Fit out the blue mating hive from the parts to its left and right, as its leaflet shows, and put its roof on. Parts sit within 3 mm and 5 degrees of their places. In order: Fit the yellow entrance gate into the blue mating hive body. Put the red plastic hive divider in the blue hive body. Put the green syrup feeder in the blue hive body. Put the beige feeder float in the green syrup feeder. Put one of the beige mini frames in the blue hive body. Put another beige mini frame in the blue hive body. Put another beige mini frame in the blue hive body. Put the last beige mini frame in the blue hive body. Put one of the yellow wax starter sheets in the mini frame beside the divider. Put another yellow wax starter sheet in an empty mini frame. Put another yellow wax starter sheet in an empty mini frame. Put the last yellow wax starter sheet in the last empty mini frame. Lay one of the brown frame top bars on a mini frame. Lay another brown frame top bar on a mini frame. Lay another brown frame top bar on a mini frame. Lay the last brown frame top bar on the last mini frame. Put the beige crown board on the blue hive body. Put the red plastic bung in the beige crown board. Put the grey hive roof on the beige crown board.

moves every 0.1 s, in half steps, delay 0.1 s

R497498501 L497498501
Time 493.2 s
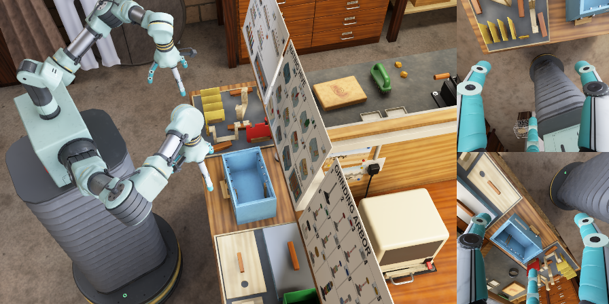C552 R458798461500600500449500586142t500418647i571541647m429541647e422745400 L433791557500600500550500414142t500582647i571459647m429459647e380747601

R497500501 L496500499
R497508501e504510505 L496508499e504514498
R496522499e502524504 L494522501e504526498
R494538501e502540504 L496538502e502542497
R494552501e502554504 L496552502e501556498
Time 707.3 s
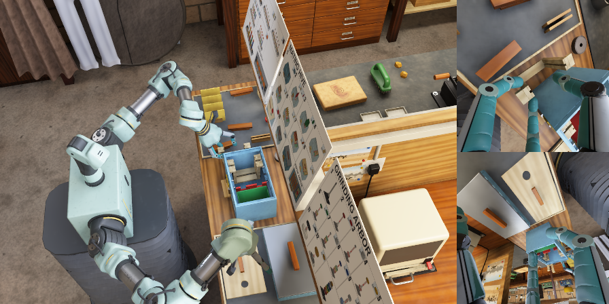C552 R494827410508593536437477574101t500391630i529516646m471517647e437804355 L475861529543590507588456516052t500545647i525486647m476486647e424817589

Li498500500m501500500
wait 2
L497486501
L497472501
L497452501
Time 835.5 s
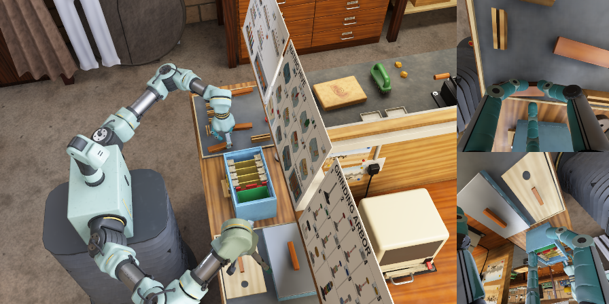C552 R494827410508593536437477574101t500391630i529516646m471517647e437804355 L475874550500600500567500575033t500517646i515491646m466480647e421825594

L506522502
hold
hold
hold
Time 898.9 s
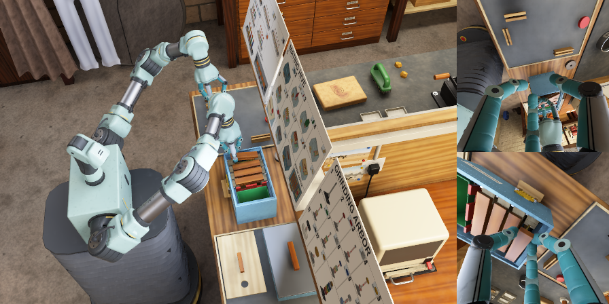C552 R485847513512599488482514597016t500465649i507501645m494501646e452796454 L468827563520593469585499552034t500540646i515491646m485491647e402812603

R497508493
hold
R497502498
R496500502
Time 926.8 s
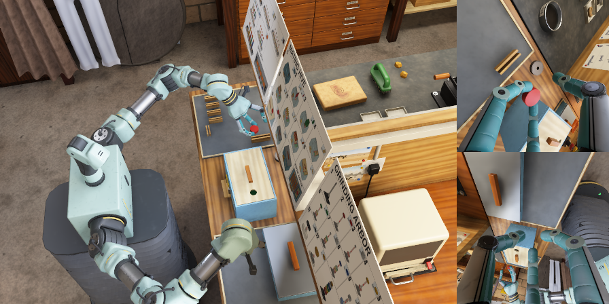C552 R494827410508593536402500520031t500477646i520512646m480512647e436803355 L505847543556581482583444507046t500545646i509496646m466482647e420825595

L460448367498544499500
L465456363498542499500
L473466358497542501500
L480472355499540502500
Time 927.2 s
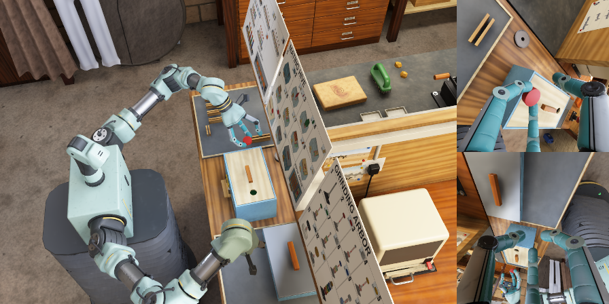C552 R494827410508593536402500520031t500477646i520512646m480512647e436803355 L500839522551581470582444488046t500545646i509496646m466482647e425820589

L486480353500538500500
L491486353500536500500
L501494352498532499500
L513500356498528499500
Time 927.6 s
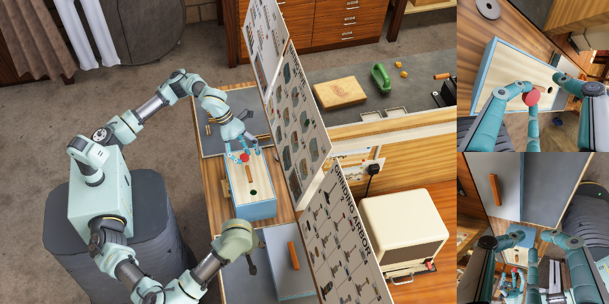C552 R494827410508593536402500520031t500477646i520512646m480512647e436803355 L497836499543581460578444472046t500545646i509496646m466482647e434817578

L528510365498522499500
L540516380
L540522409
L535522439
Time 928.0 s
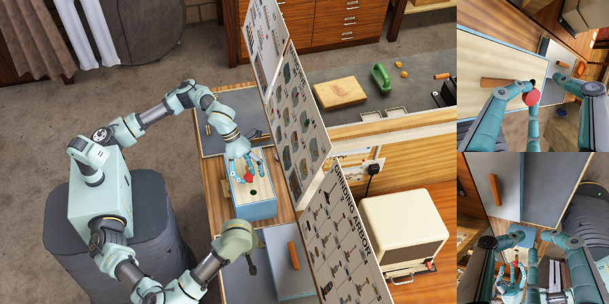C552 R494827410508593536402500520031t500477646i520512646m480512647e436803355 L502838479538581455574444463046t500545646i509496646m466482647e443817562

L521516468
hold
hold
L498498499
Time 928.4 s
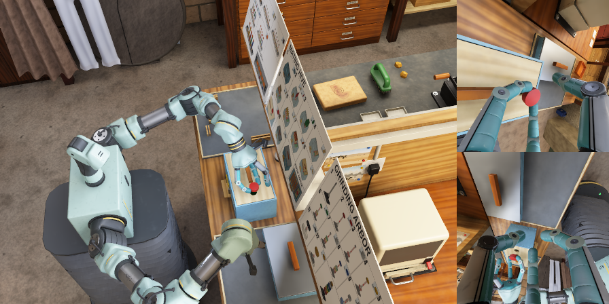C552 R494827410508593536402500520031t500477646i520512646m480512647e436803355 L505841473538581455574444463046t500545646i509496646m466482647e447818555

hold
hold
hold
hold
hold
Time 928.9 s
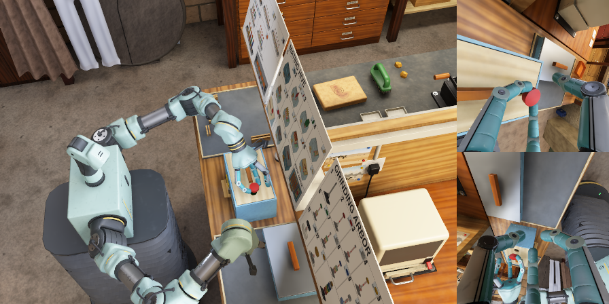C552 R494827410508593536402500520031t500477646i520512646m480512647e436803355 L506841472539581455574444463046t500545646i509496646m466482647e447818554

hold
hold
L497496505
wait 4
L493502503499502502500
L492506505495502504500
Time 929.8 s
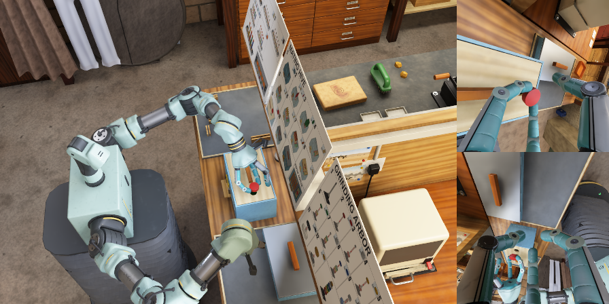C552 R494827410508593536402500520031t500477646i520512646m480512647e436803355 L505841473539581455574444463046t500545646i509496646m466482647e447818555

L492514505
L493518503
L494516501
hold
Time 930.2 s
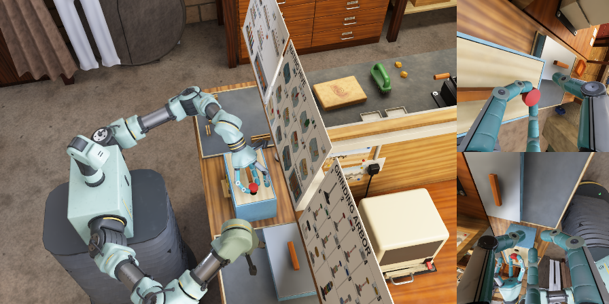C552 R494827410508593536402500520031t500477646i520512646m480512647e436803355 L505842473537580453575445464046t500545646i509496646m466482647e447820556

hold
hold
L498498503
hold
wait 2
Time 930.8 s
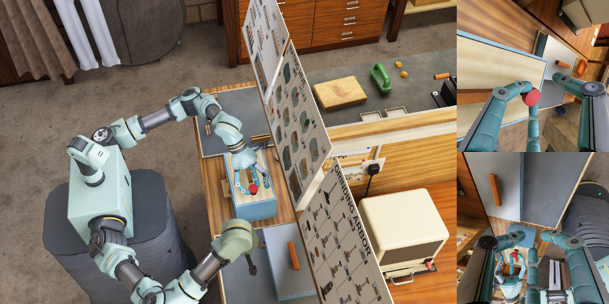C552 R494827410508593536402500520031t500477646i520512646m480512647e436803355 L505844473537580453575445464046t500545646i509496646m466482647e447821556

hold
L497498501
L499500502
L499506502
L499512502
L497516501
L497518501
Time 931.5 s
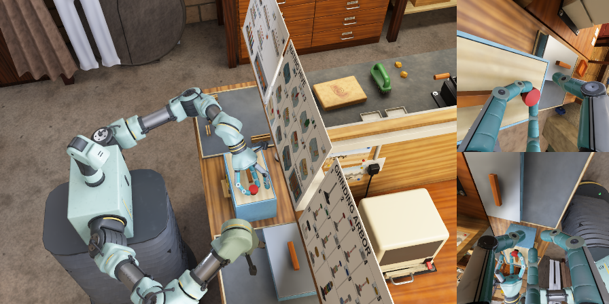C552 R494827410508593536402500520031t500477646i520512646m480512647e436803355 L505845473537580453575445464046t500545646i509496646m466482647e447822556

hold
hold
hold
hold
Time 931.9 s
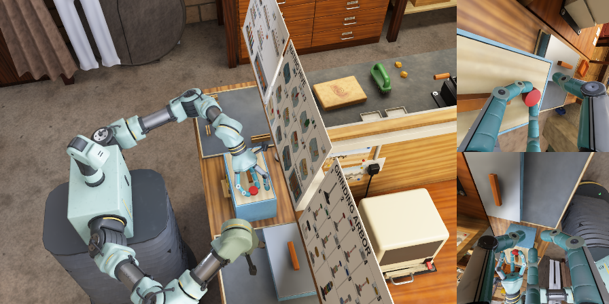C552 R494827410508593536402500520031t500477646i520512646m480512647e436803355 L505847473537580453575445464046t500545646i509496646m466482647e447823557

hold
Li502497501m502498500
Li503495501m504497499
Li503493501m505497499
